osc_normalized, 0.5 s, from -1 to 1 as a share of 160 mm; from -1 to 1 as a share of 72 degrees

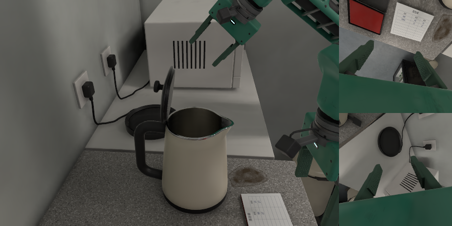R 481 -250 268, 59 -26 -77, 70 -32 64, 72. L 315 98 123, 0 0 -100, 0 -100 0, 104. Base. Camera 549 444 521, 4 -85 -53, -100 -1 -5

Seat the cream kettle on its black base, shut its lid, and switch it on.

[0.000, 0.000, 0.000, 0.000, 0.000, 0.000, -0.38, 0.000, 0.000, 0.000, 0.000, 0.000, 0.000, -1.00, 0.066, 0.029, 0.047]
